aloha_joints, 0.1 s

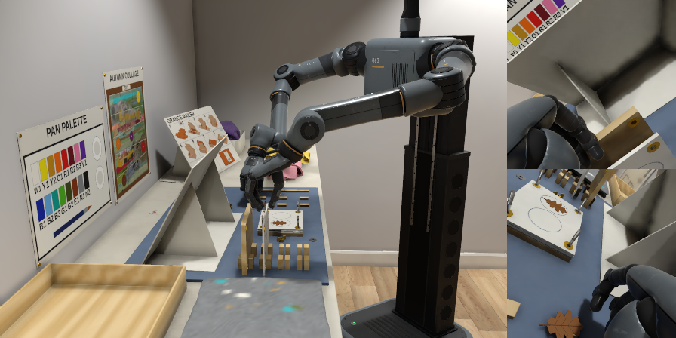R joints 49 66 -87 104 38 -23 40, 548 -177 41, 0 -1 -100, 78 63 0, 26, tips 17 17 107, 27 76 109, 6 44 75, -13 40 66. L joints 64 53 -70 72 86 -41 -4, 728 229 166, 0 -1 -100, -84 54 0, 12, tips 17 -33 123, 25 -61 125, 6 -61 125, -14 -61 121. Torso joints 735. Base. Camera 1277 1236 557, -44 -86 -26, -89 46 -2
[1.110, 0.932, -1.216, 1.254, 1.502, -0.715, -0.063, 0.12, 0.017, -0.033, 0.123, 0.025, -0.061, 0.125, 0.006, -0.061, 0.125, -0.014, -0.061, 0.121, 0.858, 1.154, -1.520, 1.823, 0.661, -0.398, 0.695, 0.28, 0.017, 0.017, 0.107, 0.027, 0.076, 0.109, 0.006, 0.044, 0.075, -0.013, 0.040, 0.066, 0.735, 0.000, 0.000, 0.000]

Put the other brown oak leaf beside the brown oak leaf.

[1.087, 0.911, -1.217, 1.227, 1.496, -0.691, -0.081, 0.13, 0.017, -0.033, 0.123, 0.025, -0.061, 0.125, 0.006, -0.062, 0.125, -0.014, -0.061, 0.121, 0.916, 1.134, -1.589, 1.799, 0.741, -0.341, 0.588, 0.28, 0.017, 0.016, 0.107, 0.027, 0.076, 0.109, 0.006, 0.044, 0.074, -0.013, 0.040, 0.066, 0.735, 0.000, 0.000, 0.000]
